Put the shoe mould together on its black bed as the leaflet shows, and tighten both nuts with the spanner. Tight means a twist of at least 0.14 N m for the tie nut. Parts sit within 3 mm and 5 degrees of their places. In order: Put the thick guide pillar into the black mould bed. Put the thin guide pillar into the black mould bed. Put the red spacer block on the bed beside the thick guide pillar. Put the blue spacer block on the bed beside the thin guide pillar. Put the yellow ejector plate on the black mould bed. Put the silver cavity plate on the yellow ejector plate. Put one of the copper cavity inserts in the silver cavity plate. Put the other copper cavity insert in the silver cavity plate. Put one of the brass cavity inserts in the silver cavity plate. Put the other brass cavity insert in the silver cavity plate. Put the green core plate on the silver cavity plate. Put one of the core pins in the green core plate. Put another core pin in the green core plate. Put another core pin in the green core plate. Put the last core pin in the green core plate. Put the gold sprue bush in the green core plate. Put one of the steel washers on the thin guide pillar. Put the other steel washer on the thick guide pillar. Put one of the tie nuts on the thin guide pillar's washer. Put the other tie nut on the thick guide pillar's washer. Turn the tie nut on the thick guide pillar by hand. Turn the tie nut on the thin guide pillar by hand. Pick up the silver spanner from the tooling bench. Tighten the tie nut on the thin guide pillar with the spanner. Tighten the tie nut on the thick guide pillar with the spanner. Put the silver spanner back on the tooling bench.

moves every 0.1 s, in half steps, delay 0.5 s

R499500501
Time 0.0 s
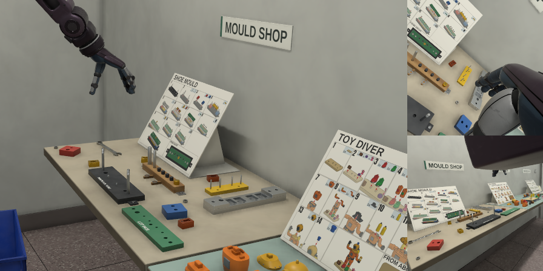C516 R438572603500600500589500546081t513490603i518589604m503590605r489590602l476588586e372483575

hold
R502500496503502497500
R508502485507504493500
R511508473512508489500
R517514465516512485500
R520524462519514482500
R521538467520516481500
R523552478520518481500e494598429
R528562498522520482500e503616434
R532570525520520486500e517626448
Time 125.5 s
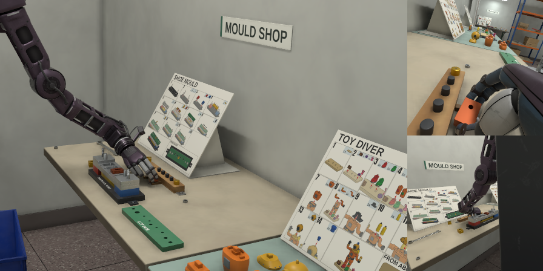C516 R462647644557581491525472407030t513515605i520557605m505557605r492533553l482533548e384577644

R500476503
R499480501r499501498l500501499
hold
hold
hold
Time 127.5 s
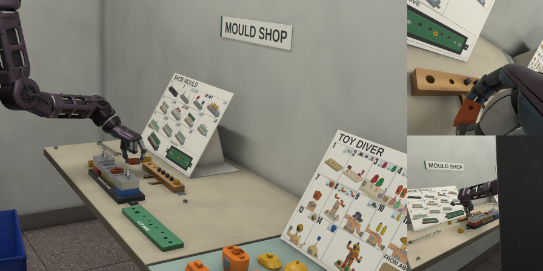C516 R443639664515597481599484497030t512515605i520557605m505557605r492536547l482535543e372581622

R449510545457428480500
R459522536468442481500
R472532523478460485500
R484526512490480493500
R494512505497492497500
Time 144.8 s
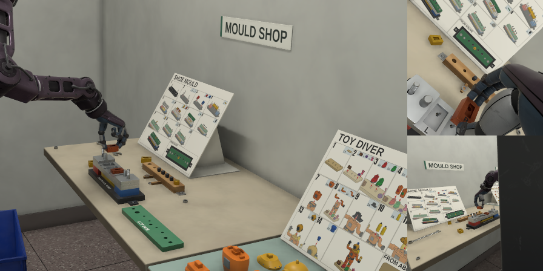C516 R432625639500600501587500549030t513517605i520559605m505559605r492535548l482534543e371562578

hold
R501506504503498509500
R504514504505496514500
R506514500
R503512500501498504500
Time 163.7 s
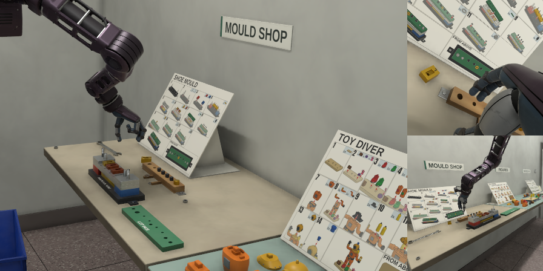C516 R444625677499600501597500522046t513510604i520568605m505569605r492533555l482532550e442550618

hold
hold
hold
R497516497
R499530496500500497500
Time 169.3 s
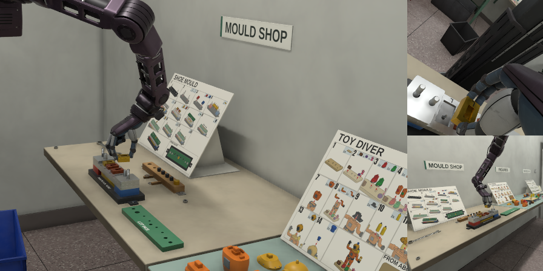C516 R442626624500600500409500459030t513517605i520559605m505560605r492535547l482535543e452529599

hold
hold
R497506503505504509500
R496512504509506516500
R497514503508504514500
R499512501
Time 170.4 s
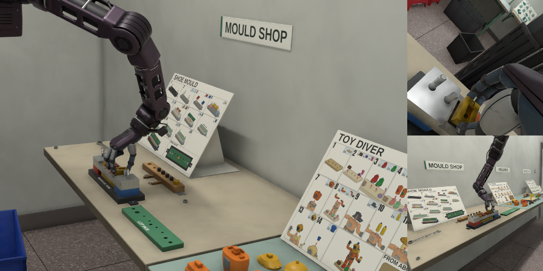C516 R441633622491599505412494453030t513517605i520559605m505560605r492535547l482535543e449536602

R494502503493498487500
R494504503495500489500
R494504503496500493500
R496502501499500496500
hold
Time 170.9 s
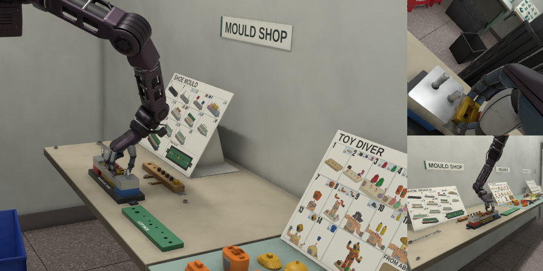C516 R441634622496600502411497454030t512517605i520559605m505560605r492535547l482535543e450535603

hold
R499500501
hold
hold
hold
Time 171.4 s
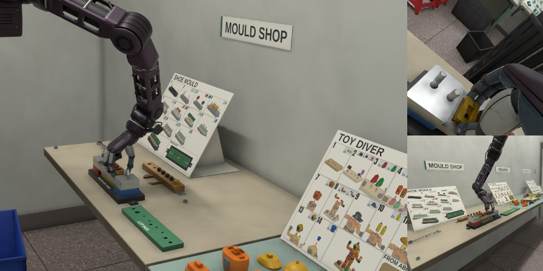C516 R441635623502600499412501453030t512517604i520559605m505560605r492536547l482535543e450535604

Rt501505500i500497500m500498500
Rt500499500i500499500m500499500
Rt500498500i500502500m500502500
Rt500496500i500505500m500505500
Rt500496500i500505500m500505500
Rt500497500m500504500
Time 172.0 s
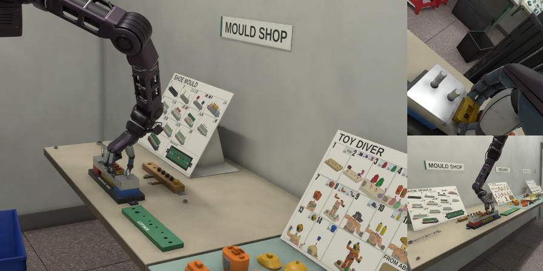C516 R441635623502600499412501453030t512517604i520559605m505560605r492536547l482535543e450535604

Rt500499500
Rm500502500
R497492500m500501500
R497482500
R499470501i500502500r500500501l500498502
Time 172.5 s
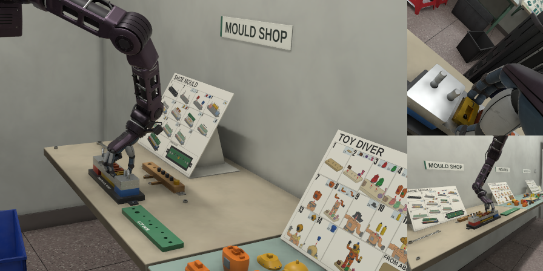C516 R441635623502600499412501453039t512512605i520564606m505564605r492536547l482535543e450535604

R499462501r500498505l500499502
R499468499t501501500l500498504
R497482500r500499503l500500503
Rr500500502l500500502
Rr500500502l500500501
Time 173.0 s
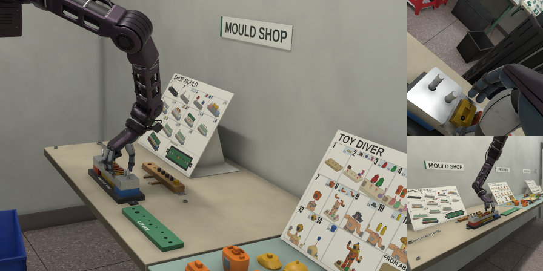C516 R441632623502600499412502453041t512512605i520565606m505566605r492536548l482535543e451533602

R499500501r500499502l500500501
Rr500500501l501500502
Rt500498500i500503500m500502500r500500501l501499502
Rt500491501i499511501m500507501r500498510l501497506
Rt500483500i498515500m499516501r499509535l501498521
Rt500480498i498518498m498520500r497533546l498519539
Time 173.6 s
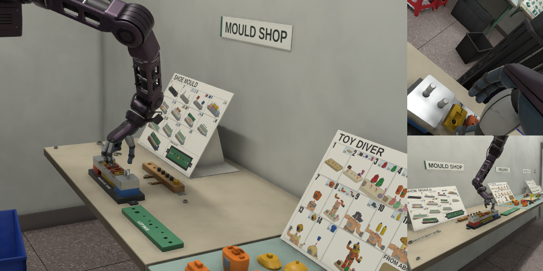C516 R441628623502600499412501453041t513512605i520566606m505566605r492533554l481534548e451530600

Rm498516499r498552537l492549533
Ri499507498m499509499r499544515l492554515
Rr500524501l496536498
Rr500513498l500515495
Rt500499500i500501500
Rl501503499
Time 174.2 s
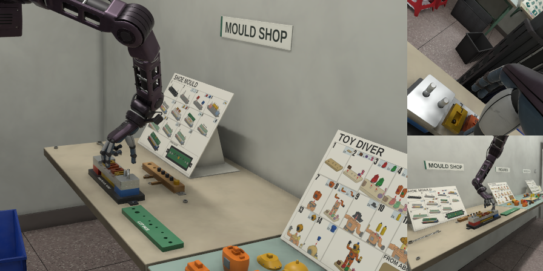C516 R441628623502600499412501453077t513495604i518584605m504584606r490550597l482538582e451530600

B500499498
B499492490
B497480475
R500500494500500500500 B494467460
B492459450
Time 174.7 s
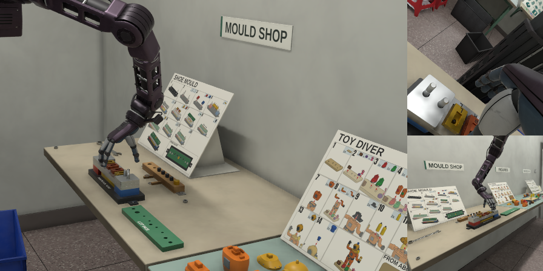C516 R441628623502600499412501453081t512490603i518589604m503589605r489589603l476587586e451530600

B491455446
R499500499 B492457448
B493463455
B495474467
B497487483
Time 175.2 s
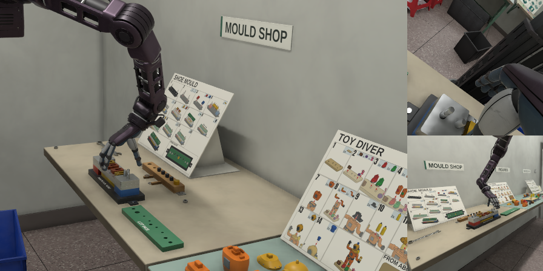C516 R445628605502600498408501461081t512489603i518589604m503589605r489590603l477587586e454530577

hold
hold
hold
hold
hold
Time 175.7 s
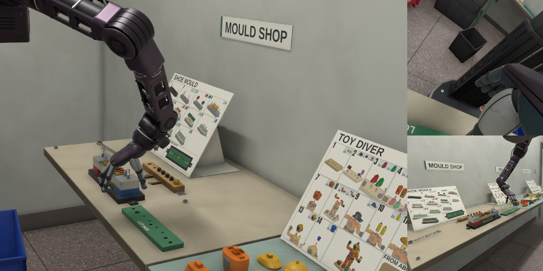C516 R450628569502600499403501477081t512489603i518589604m503589605r489590603l477587586e455530546

hold
hold
hold
hold
hold
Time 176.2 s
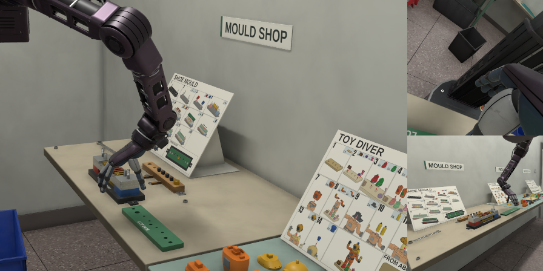C516 R450628571502600498403501477081t512489603i518589604m503589605r489590603l477587586e455530547

hold
hold
hold
hold
R503500500500516500500t500506501i500496501m500497500r500497500l500497502
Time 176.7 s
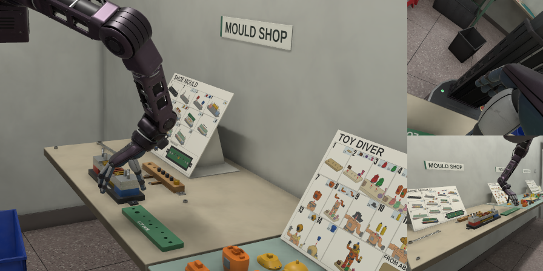C516 R450628571502600498403501477081t512489603i518589604m503589605r489590603l477587586e455530547

R506502497500532500500t500509502i500491502m500495500r500495500l500496502
R510504496500550500500i500492501l500496502
R513504496500564500500t500504500m500495500r500496500l500498501
R514504495500576500500t500501500i500501500m500501500r500496500
R516504493501578499500t500504500i500499500m500499500
R516504493501580499500t500499500i500499500m500497500
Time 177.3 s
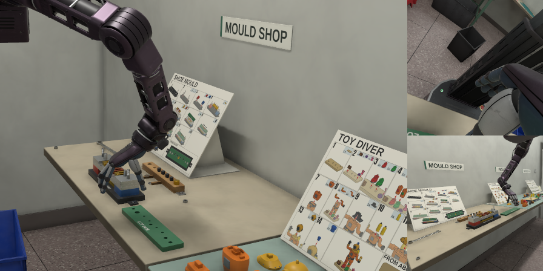C516 R450628570501600498401501484081t513492604i518587605m503588605r489588603l477585587e454530545

R516506493500580500500t500504500i500497500m500498500
R516506493500580500500t500499500i500501500m500497500
R516506493501578499500t500499500i500501500
R516504493501580499500
R516504496501578499500
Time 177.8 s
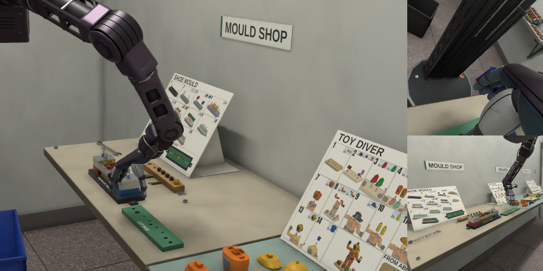C516 R454629569500600498410501544071t513499605i518581606m503584605r489582603l477581589e449531536

R516504496501578499500
R516506496501578499500
R516506493501580499500
R516504493501578499500
R513504496499570499500
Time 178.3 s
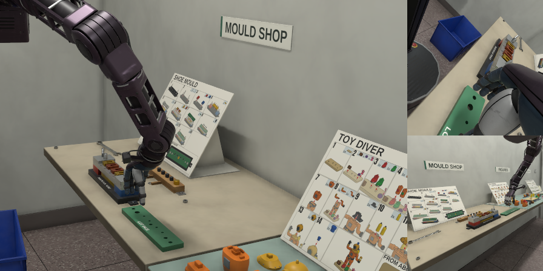C516 R459631567499600499463501593070t513498605i518581605m503581605r489582603l477581589e442531527

R513504499499560499500
R511504500501554499500
R511504498501556499500
R513504496500558500500
R513512496499554499500
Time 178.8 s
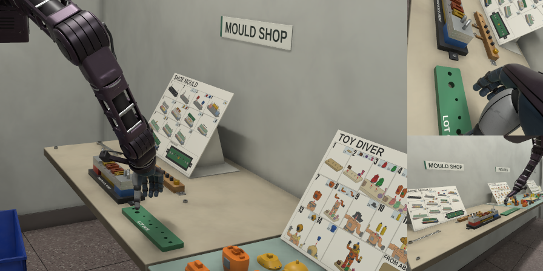C516 R463633565499600500532500595070t513498605i518581605m503580605r489582603l477581589e434532520

R511526498500548497500
R509530497500534497500
R504518499499518499500
hold
hold
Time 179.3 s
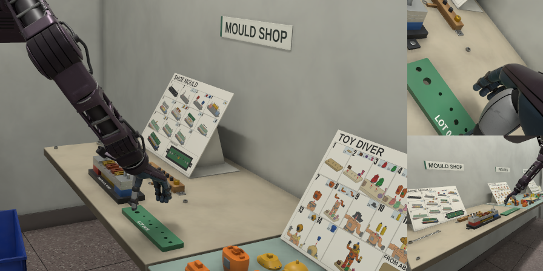C516 R466634564499600500574501567070t513498605i518581605m503580605r489582603l477581589e420541515

hold
hold
hold
R500498506
hold
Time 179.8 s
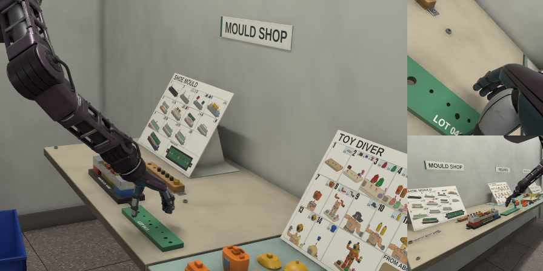C516 R468639563500600500587500550070t513498605i518581605m503580605r489582603l477581589e414548517

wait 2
R500516503500498500500
R500532503
R500540503
R500534503
R499528501
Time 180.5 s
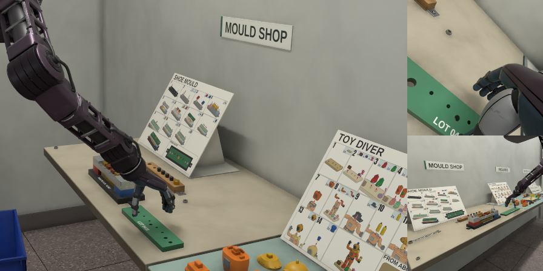C516 R468639564500600500586500550070t513498605i518581605m503580605r489582603l477581589e415548517

R499518501
hold
R499502501
hold
hold
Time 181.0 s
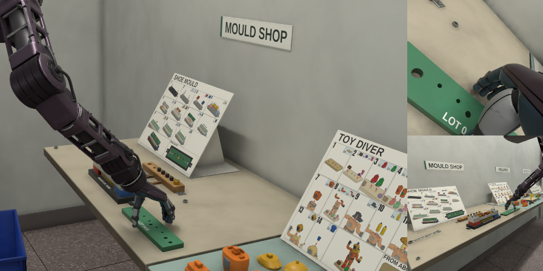C516 R468648564500600500586500551070t513498605i518581605m503580605r489582603l477581589e414554522

hold
Rt500504500i500496500m500495500r500496500l500496502
hold
Rt500504500i500496500m500495500r500496500l500496502
Rt500504500i500496500m500495500r500496500l500496501
Rt500504500i500496500m500495500r500496500l500495501
Rt500504500i500496500m500495500r500496500l500495500
Rt500504500i500496500m500498500r500496500l499498499
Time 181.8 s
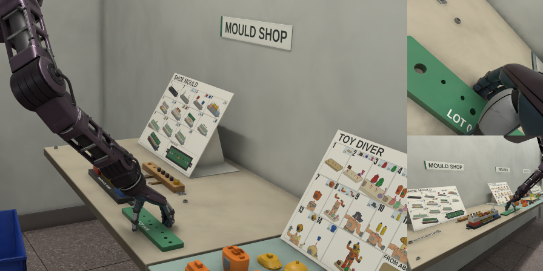C516 R468648564500600500586500551066t513500605i518579606m504578605r489580603l477579590e414555523

Rt500504500i500496500m500501500r500496500
Rt500499500i500500499m500499500r500494500l499499499
Rt500508500i500496500m500497500r500497500
Rt501518499i500491500m500494499r500498499l500499500
Rt501525497i500489500m500494499r500498499
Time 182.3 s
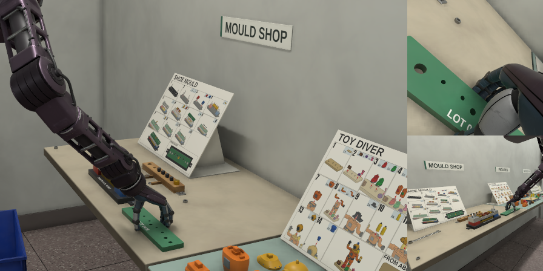C516 R468648564500600500586500551054t513506605i518572605m504572605r490573603l478570593e414555523

R500490503t501523497m500494499
R498474504t501523496i500488499m500492499r500497500l500499500
R493452510500504500500
R480432519500508500500
R464420534501514499500i499487499e480468467
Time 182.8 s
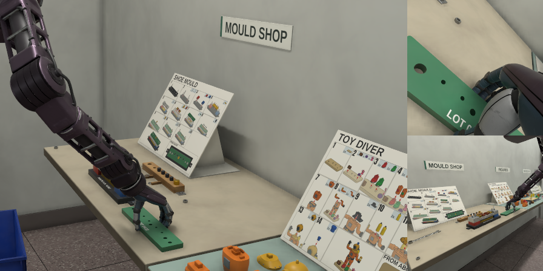C516 R468648564500600500586500551051t513507605i518571605m504571605r489571602l477568592e414555522

R449414548500518500500e474476472
R442416558500522500500e468492483
R437418562500524500500e463508493
R440432559500522500500e466520505
R447450552501520501500e468530513
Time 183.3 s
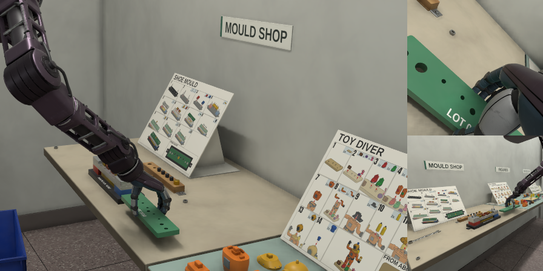C516 R464636567500600500589500546051t513508605i518571605m503571606r489571602l477568592e411549516

R463472537501514501500e475528515
Rt499522497i500487499e488514508
R497498506
hold
hold
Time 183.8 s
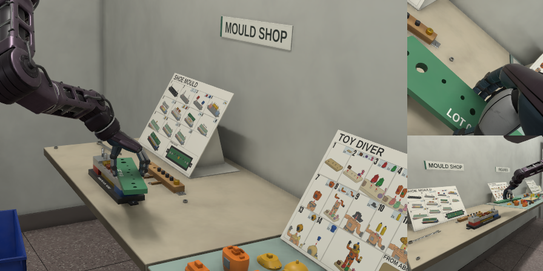C516 R449618581500600500596500527051t514508605i517571605m503571606r489571602l477568592e402552515

hold
hold
B500504505
B502515518
B504530536
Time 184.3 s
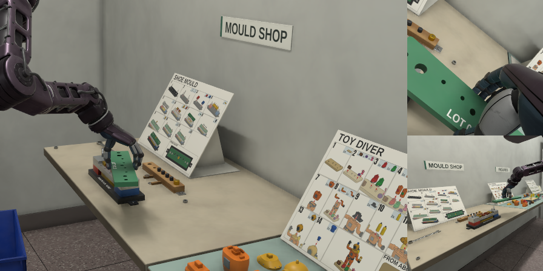C516 R447617583499600501597500525051t513508605i517571605m503571606r489571602l477568592e400554517

R495494513499500499500 B504543551
R497496514 B504550559
B504549558
B504541549
B503528534
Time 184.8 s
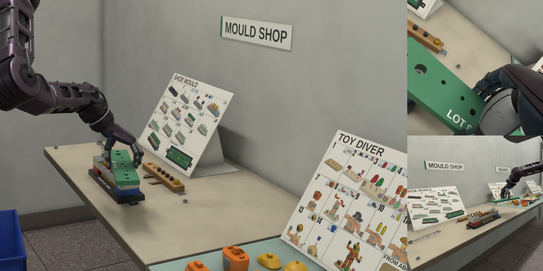C516 R446617593499600501595500530051t512507605i517571605m503571606r489571602l477568592e402554525

B502512515
hold
hold
hold
hold
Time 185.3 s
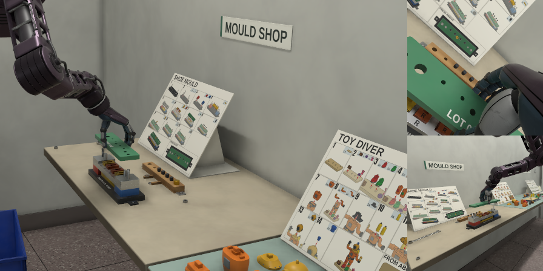C516 R435617634500600500588500548051t512507605i517571605m503571606r489571602l477568592e406554557

hold
hold
hold
hold
R497508503
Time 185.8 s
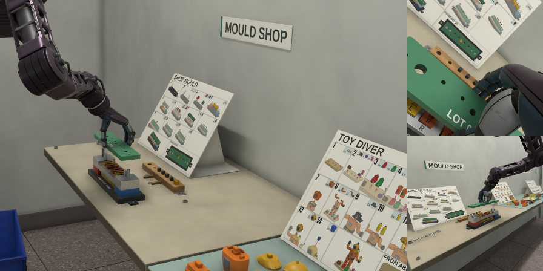C516 R435617633500600501588500548051t512507605i517571605m503571606r489571602l477568592e406554557

R494520508
R494528508
R497530506
R499520501
hold
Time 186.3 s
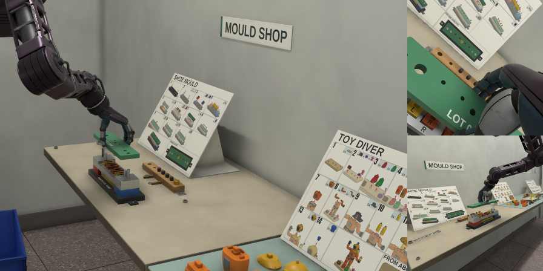C516 R435618634500600500588500548051t512507605i517571605m503571606r489571602l477568592e405555558

R499498501499500499500
R499496501
hold
R499500501500498500500
R500510500501496499500
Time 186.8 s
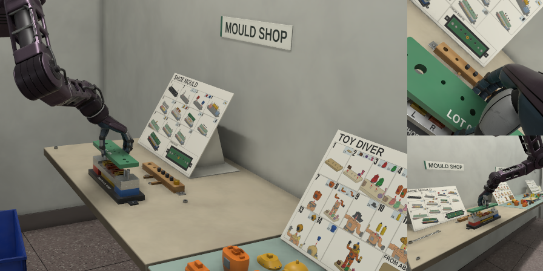C516 R435624635500600501588500548051t512507605i517571605m503571606r489571602l477568592e403558560

R500516500
R499516501
R500514503
R500514503
R501512501
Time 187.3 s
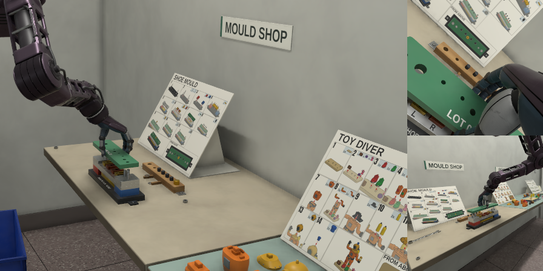C516 R435625634501600501587499550051t512507605i517571605m503571606r489571602l477568592e402558560

R501506501
R500502503
R498500504
R497500503
R496500501
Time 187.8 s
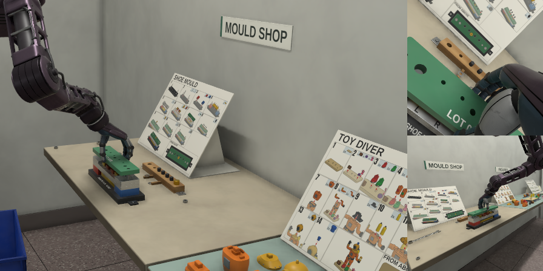C516 R435629634501600501587499550051t512507605i517571606m503571606r489571602l477568592e401560561

R497502500
R499500499
R500502500
R500506503
R500510503
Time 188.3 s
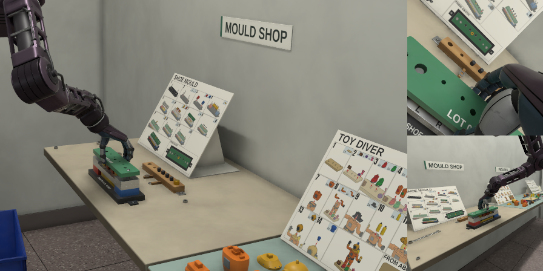C516 R435630635501600501587499550051t512507605i517571606m503571606r489571602l477568592e400561561

R500508503
hold
hold
hold
R499498501
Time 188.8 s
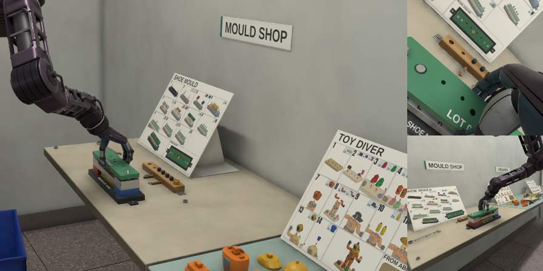C516 R435632634501600501587499550051t512507605i517571606m503571606r489571602l477568592e400561562

hold
R499500499
hold
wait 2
R499502501t500512499i500494499m500496499r500498500
Rt500501500i500500501m500499500r500500501
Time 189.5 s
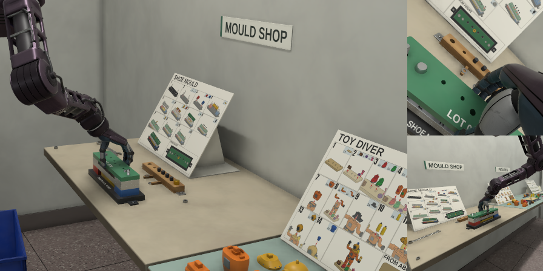C516 R435633634501600501587499550051t512507605i517571605m503571606r489571602l477568592e400562562

Rt500498500i500502500m500502500r500502500l500502500
Rt500496500i500504500m500504500r500504500
Rt500495500i500506500m500506500r500506499l500510499
Ri500505500
Ri500502500m500502500l500507498
hold
R500492503
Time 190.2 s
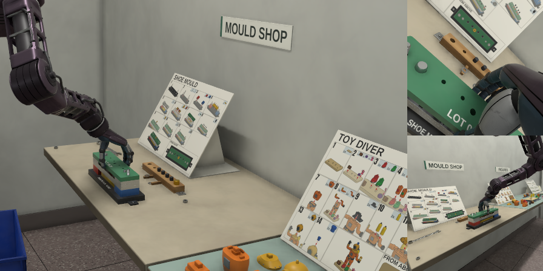C516 R435633634501600501587499550056t512505605i517573606m503573606r489573602l477569592e399562562

R500482503
R499470501t500501500
R499462501l500503499
R501466501e517482489
R500484503e514488495
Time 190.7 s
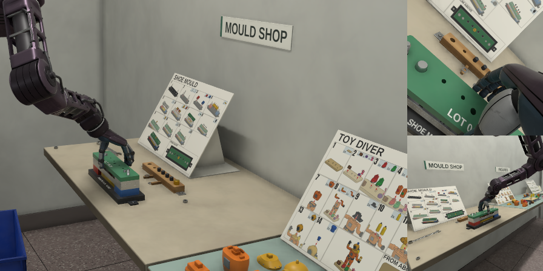C516 R435633634501600501587499550064t512501605i517577606m503577606r489578602l477576591e400561562

hold
hold
hold
hold
Rt500499500i501502500m500501500r500499500
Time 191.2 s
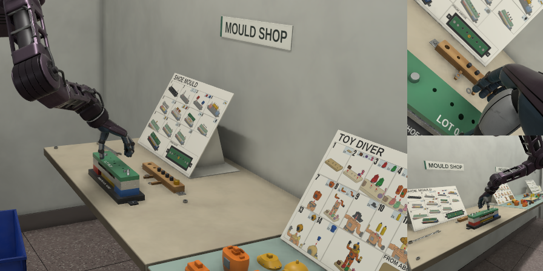C516 R435626634501600501587499550063t513502605i517577606m503577606r489578602l477578590e402558560

Rt500495500i501506500m501504500r500484498l501493502
Rt500491499i502509499m501508500r501466485l503473500
Rt500490499m502510500r502460465l506455482
Rt500492499i501506499m501509500r502474460l504462462
Ri501504499r501489473l502483462
Rl499499477
Rr500500497l500501494
Rr501500498l501500498
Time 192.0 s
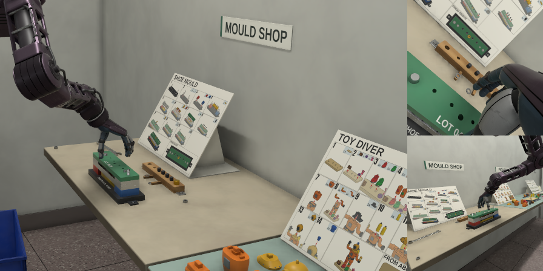C516 R435626634501600501587499550076t512495604i519585605m504583606r490552594l479560593e403558560

Rr500501497l501500498
Rr500500498l501500499
Rt500502501i500498501m500499500r500500498l500500499
R501496504t500516501i500484501m500488499
R505492506500502500500i500485501
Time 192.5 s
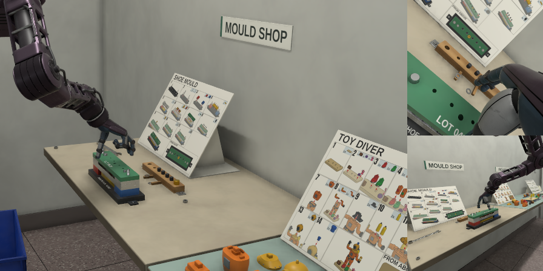C516 R435626634501600501587499550081t513489603i520589604m505590606r492534558l482532551e403558560

R511492509t500511501i500488500m500489500
R517494515500504500500t501505500i500490499m500488500
R521498519500506500500t500513499i500488500m500488500
R522502520500506500500t500501498i500488500m500488500
R526504522500508500500t500506499i500489500m500488500
R532506525500508500500t500509499i500495500m501489500
